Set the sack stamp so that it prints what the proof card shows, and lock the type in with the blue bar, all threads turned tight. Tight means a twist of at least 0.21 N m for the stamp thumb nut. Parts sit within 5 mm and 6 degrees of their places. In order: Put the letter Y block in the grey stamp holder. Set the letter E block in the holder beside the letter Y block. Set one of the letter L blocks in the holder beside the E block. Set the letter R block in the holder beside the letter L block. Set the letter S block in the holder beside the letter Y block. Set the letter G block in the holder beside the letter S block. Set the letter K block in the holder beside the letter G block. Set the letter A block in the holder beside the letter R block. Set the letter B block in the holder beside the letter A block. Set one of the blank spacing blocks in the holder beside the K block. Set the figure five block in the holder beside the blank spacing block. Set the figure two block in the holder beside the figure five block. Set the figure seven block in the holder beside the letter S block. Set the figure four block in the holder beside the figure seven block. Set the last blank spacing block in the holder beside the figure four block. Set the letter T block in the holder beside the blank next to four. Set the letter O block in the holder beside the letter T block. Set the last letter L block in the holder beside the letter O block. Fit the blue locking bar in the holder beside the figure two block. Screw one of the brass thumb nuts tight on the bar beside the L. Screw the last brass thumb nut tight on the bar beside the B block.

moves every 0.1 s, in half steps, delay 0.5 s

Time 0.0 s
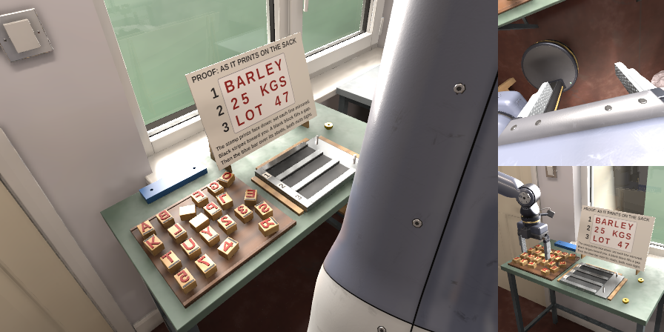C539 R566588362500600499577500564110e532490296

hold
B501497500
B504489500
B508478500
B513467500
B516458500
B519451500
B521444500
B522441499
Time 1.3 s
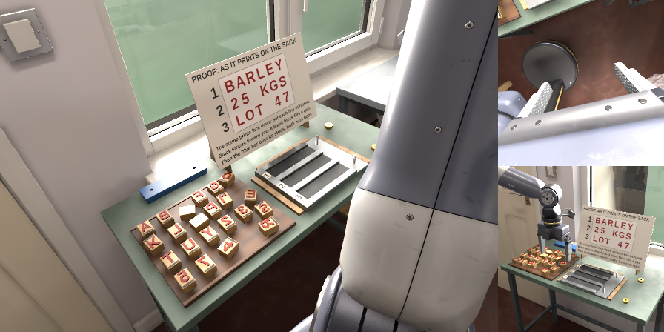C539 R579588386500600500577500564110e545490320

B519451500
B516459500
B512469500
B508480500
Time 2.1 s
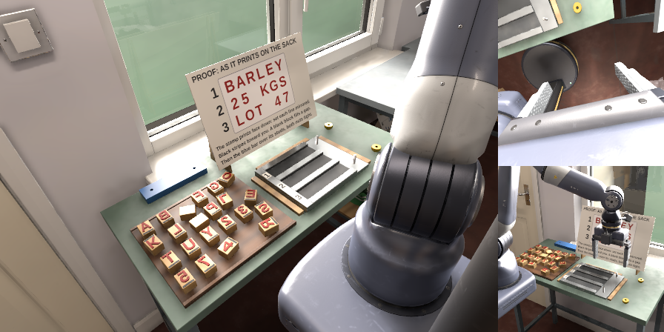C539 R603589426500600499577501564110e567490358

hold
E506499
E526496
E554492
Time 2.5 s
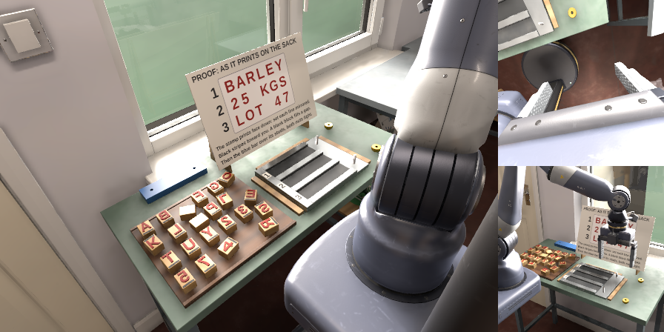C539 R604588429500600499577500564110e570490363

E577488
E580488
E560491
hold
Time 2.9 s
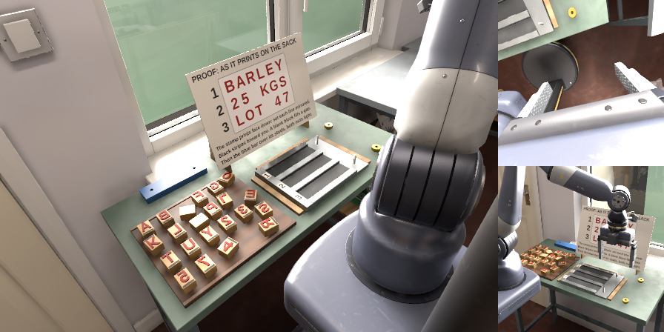C539 R604588429500600499577500564110e570490363

hold
hold
hold
hold
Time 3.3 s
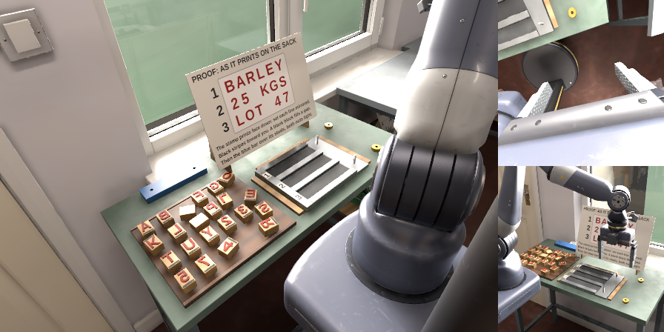C539 R604588429500600499577500564110e570490363

hold
R472498504500490500500
R437498511500478500500
R402498516501464498500
R378496518503454499500
R365496512502448501500
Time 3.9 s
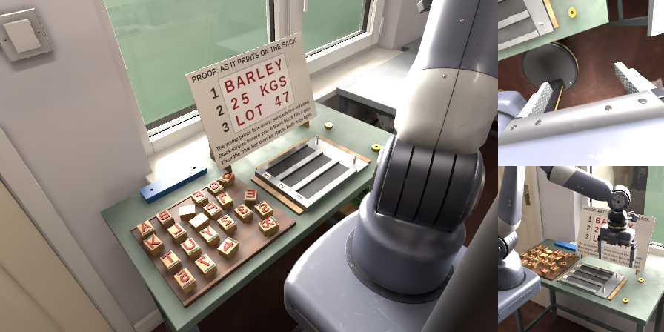C539 R604588429500600499577500564110e570490363

R361496506499448502500
R362498497499448502500
R363498488500446500500
R363496479500446500500
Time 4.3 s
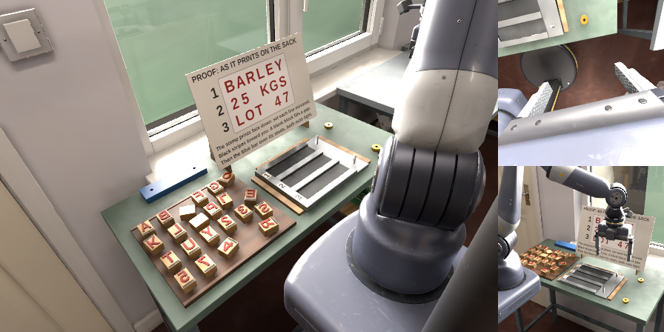C539 R592588431501600500566500575110e565489362

R365496473499446502500
R367496465501446503500
R369498454501444503500
R372496445499444502500
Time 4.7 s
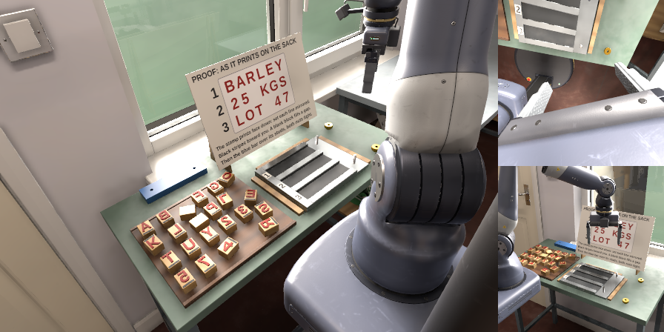C539 R563588433501600500533500594110e556487359

R375496439499444502500
R380496433499444502500
R384498426499442502500
R392496419499444502500
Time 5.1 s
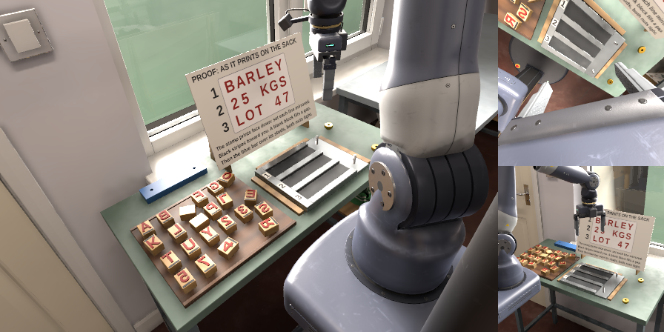C539 R534587427501600500493500600110e548486355

R403496421499448502500
R429496436499460502500
R454498456499474502500
R477498479499488502500
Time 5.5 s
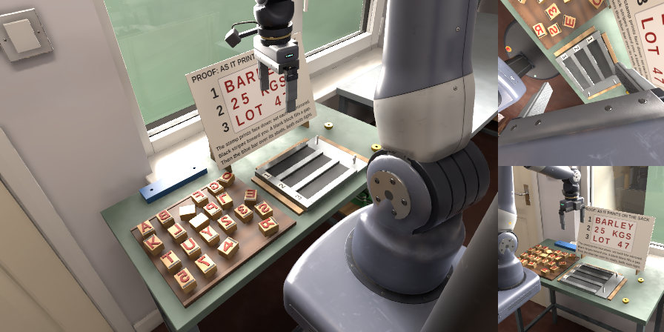C539 R507587414501600500453500588110e543485350

R492500493499496502500
hold
hold
R502498501
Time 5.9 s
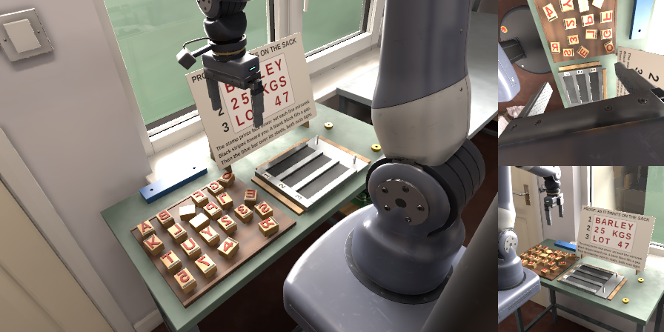C539 R487586398501600501424500565110e538485346

hold
R502498501
R503498502
hold
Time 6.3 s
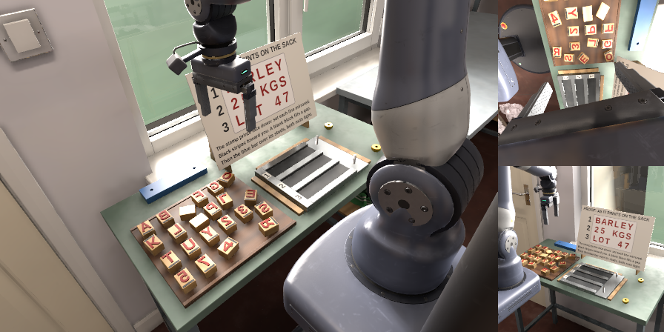C539 R484586395500600500421500561110e538485346

hold
hold
R491522488500502500460
R480550474500506500460
R470578461500510500460
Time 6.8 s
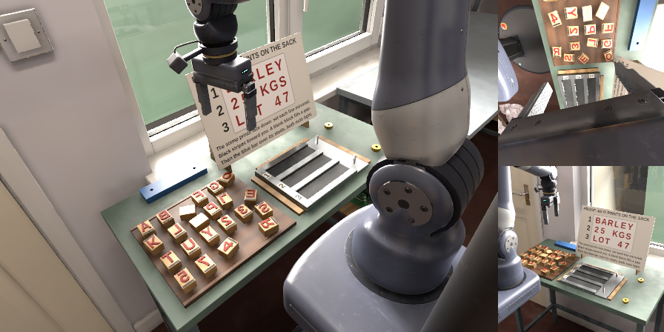C539 R484586396500600500421500561110e538485346

R464594451500514500460
R462602447500514500460
R461604449499514502500
R461602449499514502500
R463606450499514502500
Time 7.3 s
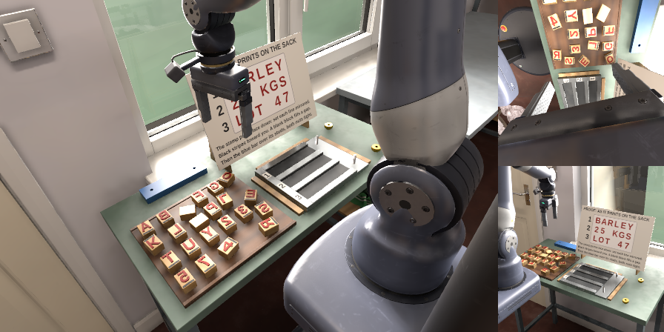C539 R482591393500600500422500562097e535486347

R469608458499510502500
R480606472500508500500
R490586485
R496558495
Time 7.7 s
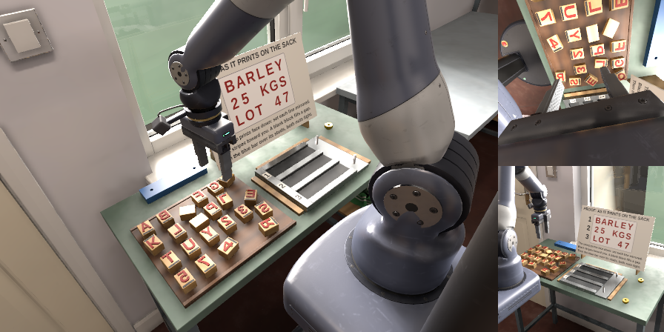C539 R474612383501600500429500570061e522491352

R500528500
R503508499
R503500499
hold
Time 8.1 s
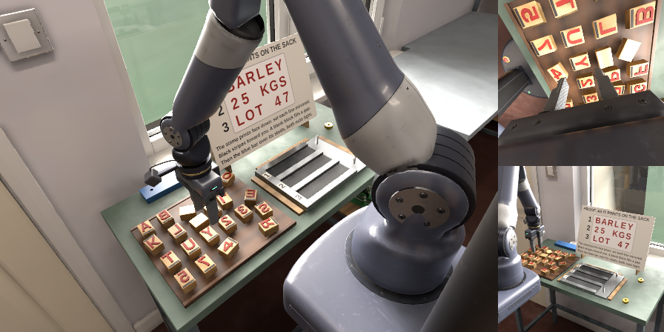C539 R467636374501600500435501576048e503502356

R502500501
R502512501499500502500
R500526500
R500528500
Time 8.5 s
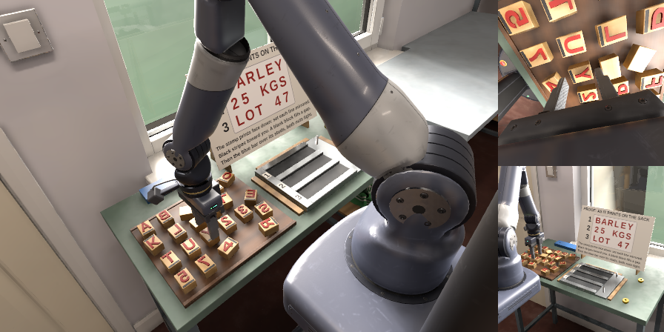C539 R467644373501600500435500576048e497507358

R502522501502498501500
R503514499
R503506499
hold
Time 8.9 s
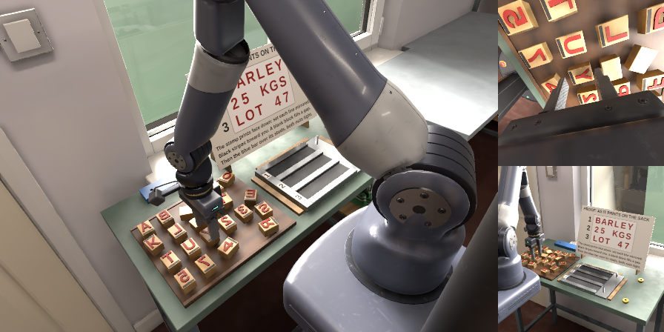C539 R467646373500600500435500576048e496508359

R502500501500500500481
hold
hold
hold
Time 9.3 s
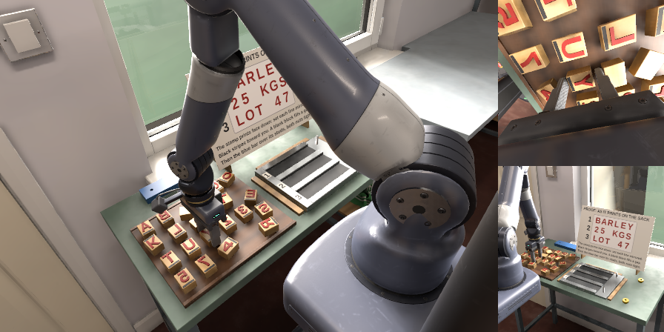C539 R466650373500600500434500575048e493512360

hold
hold
R503468499
R505438503
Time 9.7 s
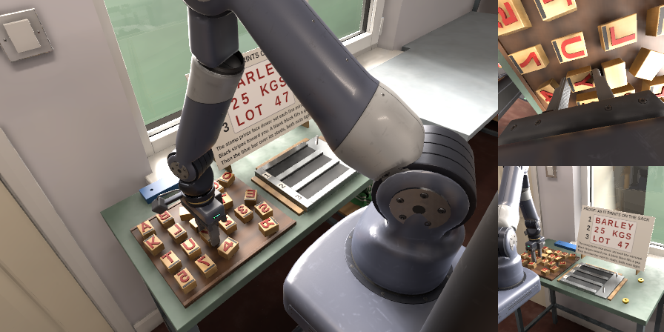C539 R466650373500600500434500575040e493512361

R521436524
R537450550
R556468578
R571482596500502500500
R578492607
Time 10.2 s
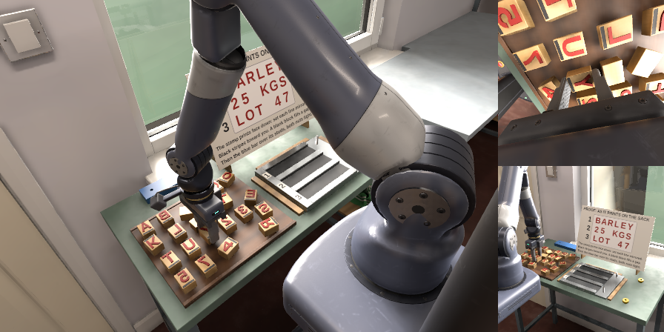C539 R466646373500600500434500575039e494510360

R580498608
R580500608
R576502606501502498500
R577510605
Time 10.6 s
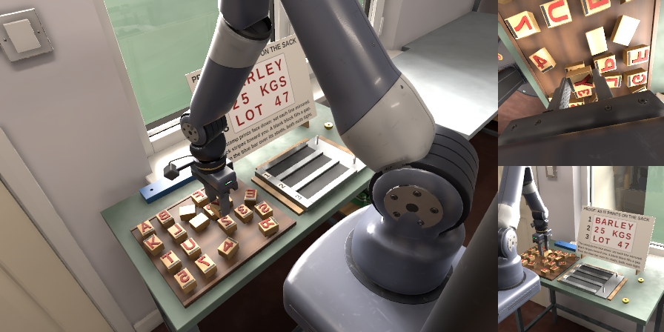C539 R477636388499600500435500576039e509502366

R573518600
R559520580
R542518555
R520510528
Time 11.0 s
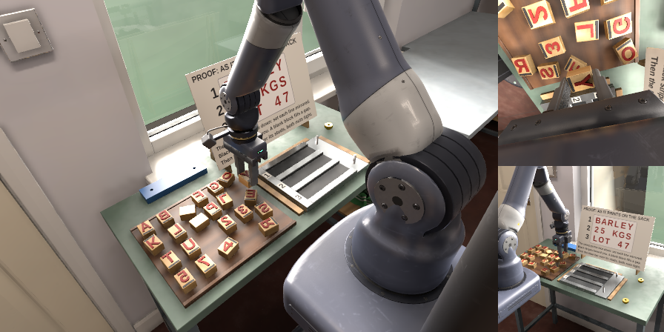C539 R492636409499600499435500576039e517503375

R507502509
hold
hold
hold
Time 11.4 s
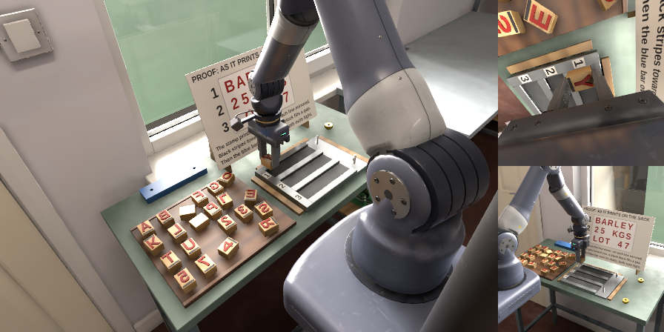C539 R506640428500600499436501577039e525508388

hold
R499500497
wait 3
R505504496
R507510492
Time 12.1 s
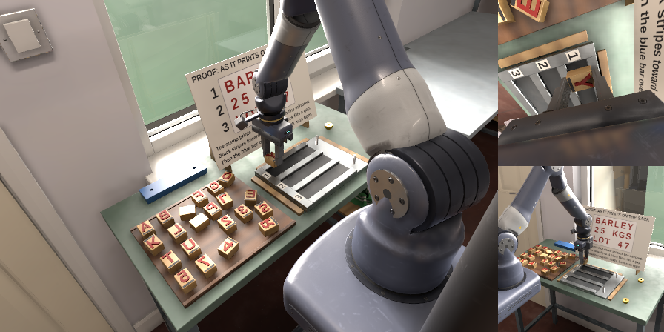C539 R507641430500600500436500577039e526510390

R507518492
R503526495
R501528498
R500524500
R501516498
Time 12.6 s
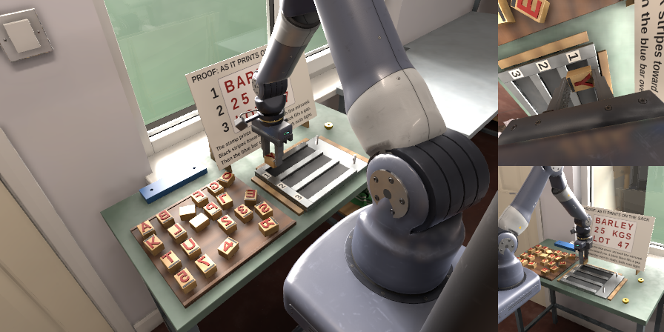C539 R507641429500600500436500577039e526510390

R499510497
R498504496
R499500497503500499510
hold
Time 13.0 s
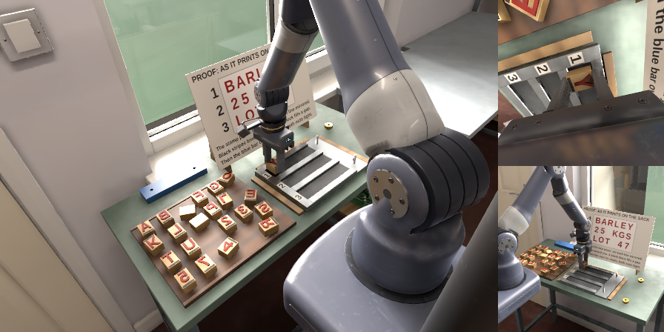C539 R508647429500600499436500577039e525514394

hold
R500500500
hold
hold
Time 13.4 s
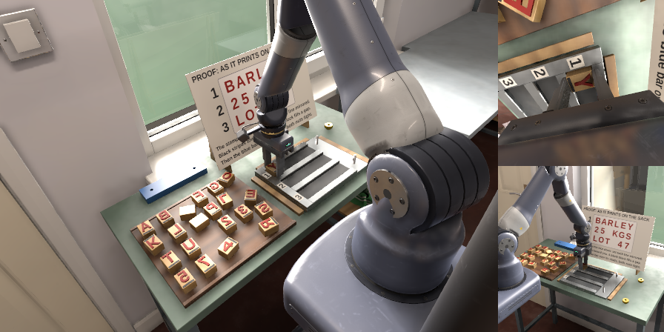C539 R508649428500600500436500577039e524515394

hold
R501474498497500501500
R499450495497504501500
R489450479500518500500
R476464462500534500500
R461478444500552500500
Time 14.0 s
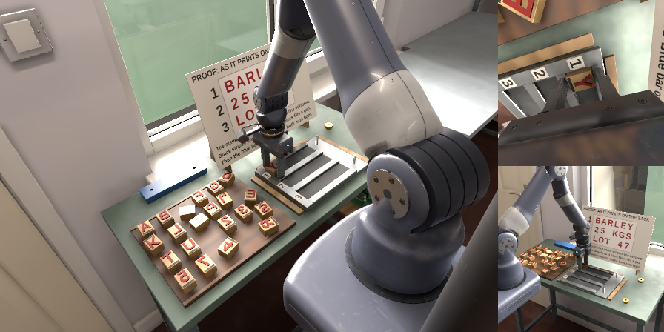C539 R507649428500600501436500577049e524515394

R453490427499566502500
R450506424499570502500
R454516428499566502500
R463522441498554499500
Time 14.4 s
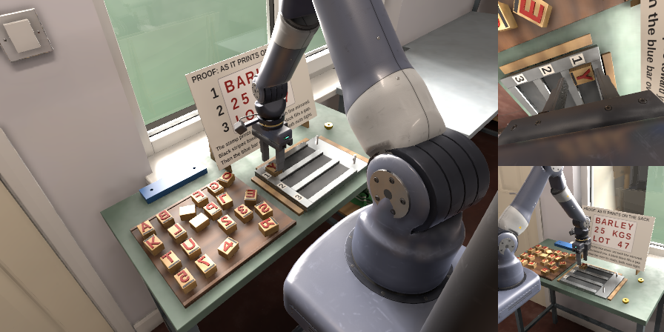C539 R506642426500600500440500580049e525509389

R475522460498538499500
R488514481499520502500
hold
hold
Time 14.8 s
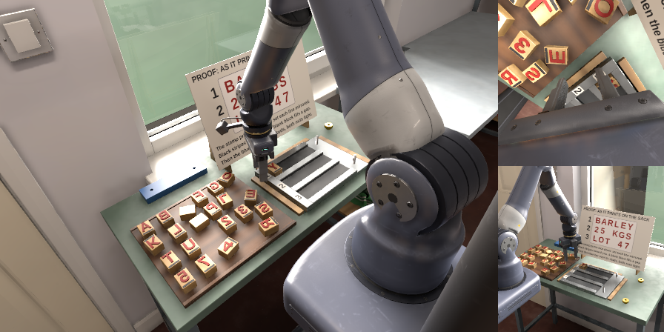C539 R497639413500600500481500598049e519505381

hold
hold
hold
R502500501
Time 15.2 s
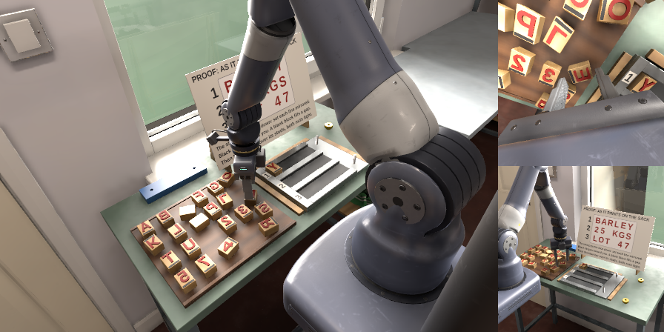C539 R491644404500600500510500599049e513507378

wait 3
R501512498
R502526497501500498500
R501528498
R501522498
R502514501
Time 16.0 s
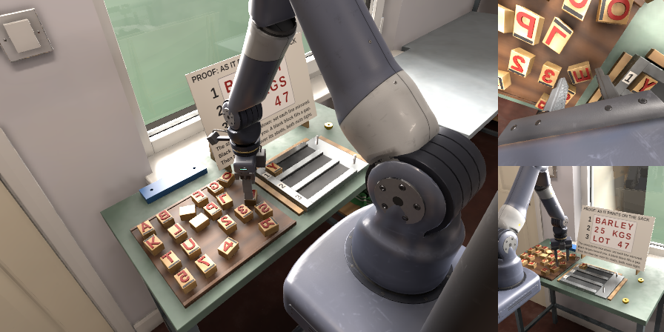C539 R491644404500600500511500599049e513507379

hold
R501502498
R501500498500500500480
hold
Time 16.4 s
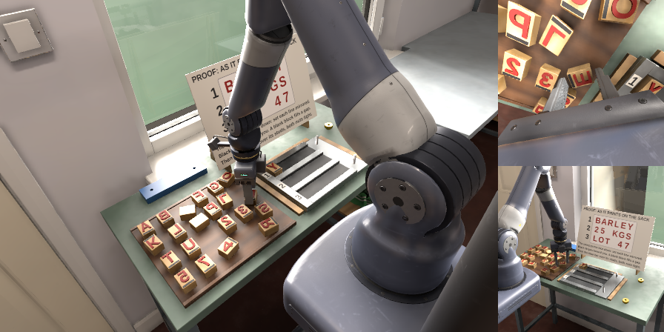C539 R491649403500600500511500599049e510511381

hold
hold
hold
hold
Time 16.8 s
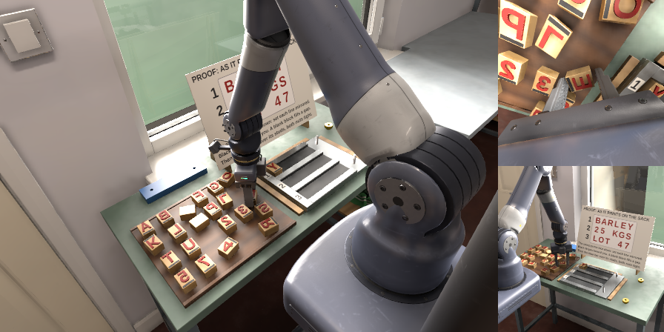C539 R491650404500600500511500599049e510512382

R501470498
R503442502500498500500
R516434519500486500500
R535444542500468500500
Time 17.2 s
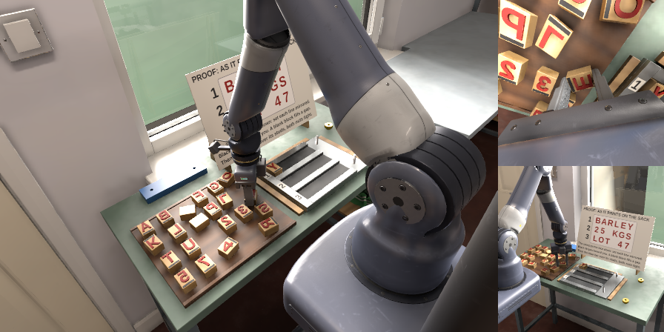C539 R491650404500600500511500599039e510512382

R554464570500448500500
R569484588500432500500
R575502596500426500500
R573514593501428498500
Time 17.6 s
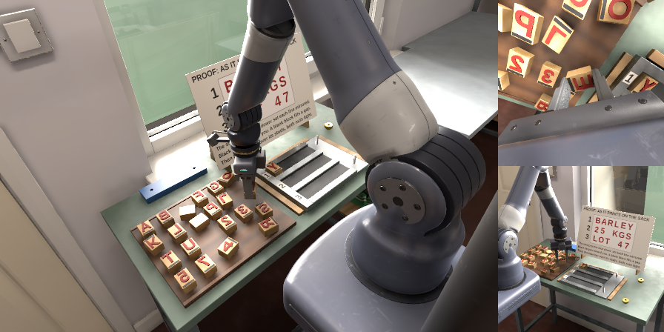C539 R492641405501600500506500600039e515506378

R557520572501444498500
R536520545503464499500
R517512522503482499500
R506504506
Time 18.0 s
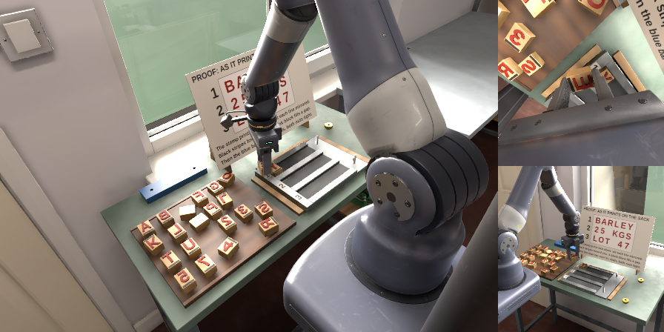C539 R505637422500600499462501592039e526505385

hold
hold
hold
hold
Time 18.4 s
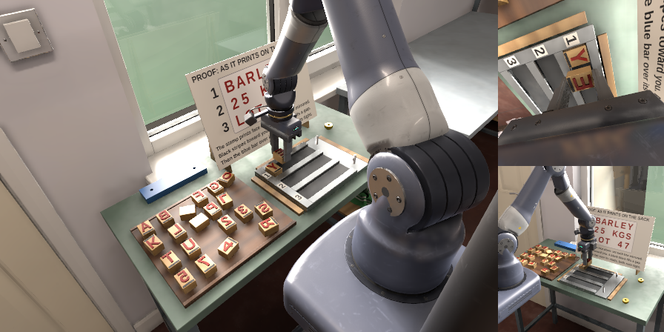C539 R514641434500600500436500577039e530510392

R500518500
R500534500
R501536498
R501524498
R499516497
R498510496
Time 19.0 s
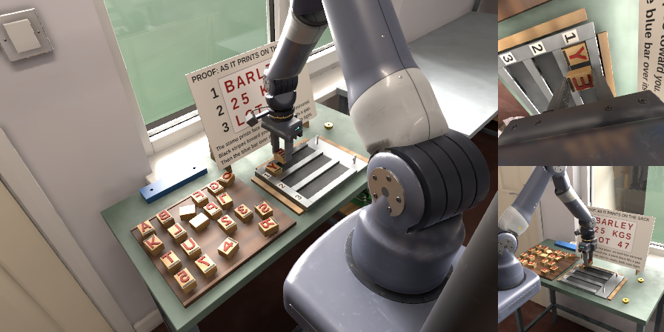C539 R514641434500600500436500577039e530510392

R498506496
R499502497500498500510
hold
hold
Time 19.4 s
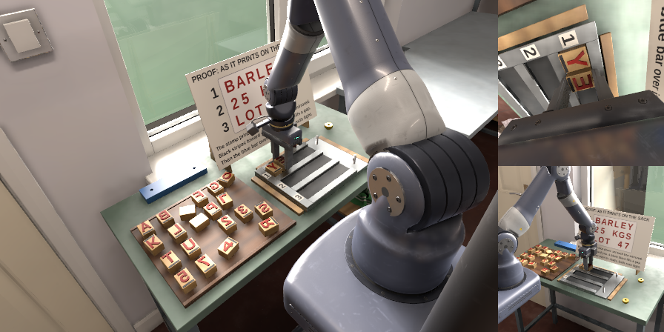C539 R514648434500600500436500577039e528514396

hold
hold
hold
R499472497
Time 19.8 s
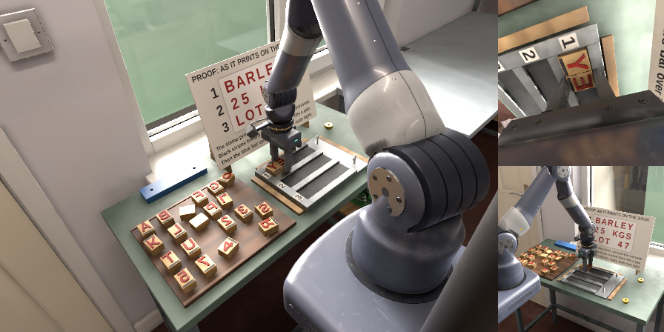C539 R513649433500600500435500576047e528515397

R494446494499500502500
R471448474
R444468450
R418478430
R406486420
R401492413500498500500
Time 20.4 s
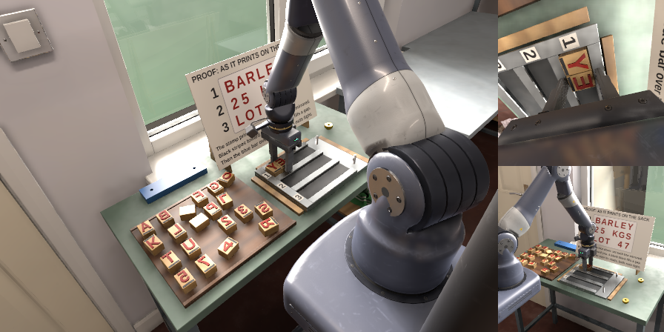C539 R513647433500600500435500576049e528514395

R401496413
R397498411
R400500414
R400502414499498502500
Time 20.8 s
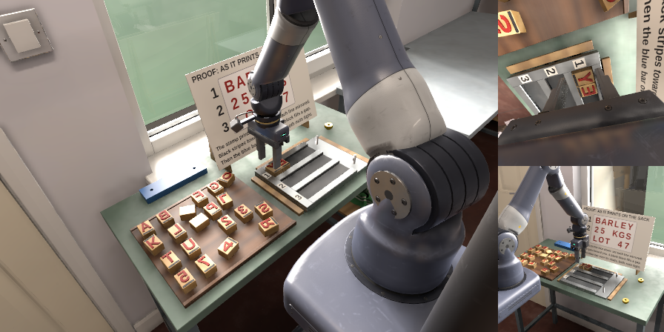C539 R502639424500600500435500576049e523507386

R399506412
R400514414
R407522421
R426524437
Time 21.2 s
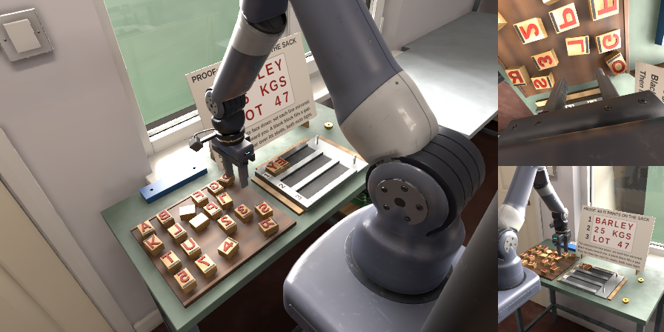C539 R480638405501600500435500576049e510506375

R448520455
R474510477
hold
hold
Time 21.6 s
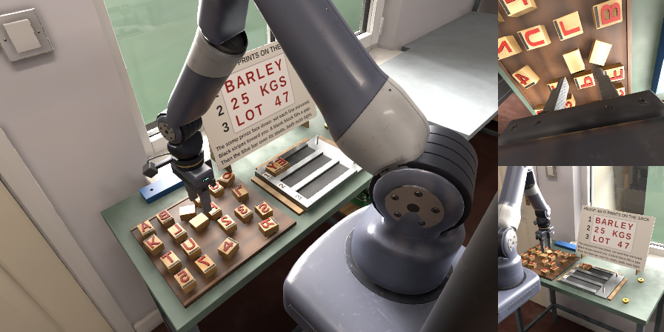C539 R458640386501600501434500575049e498509364

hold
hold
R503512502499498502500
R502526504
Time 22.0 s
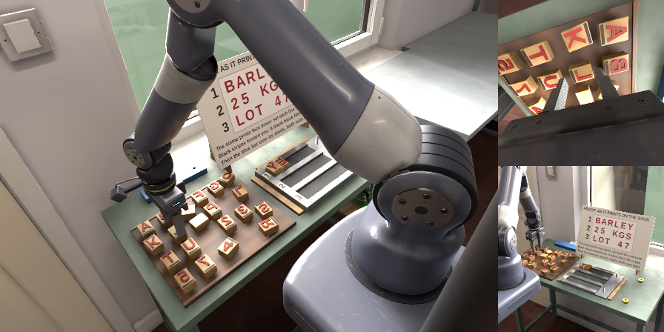C539 R447644376501600500434500575049e490514358

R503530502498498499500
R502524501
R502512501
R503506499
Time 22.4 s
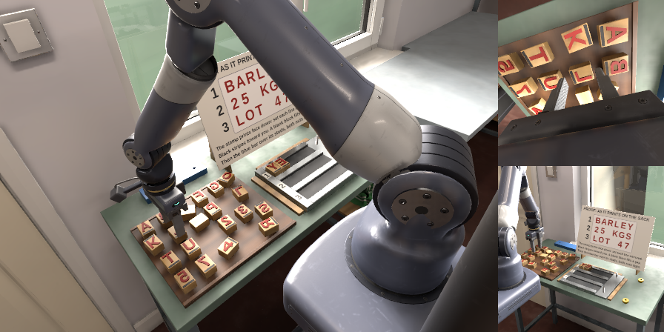C539 R446644376500600500434500575049e490514358

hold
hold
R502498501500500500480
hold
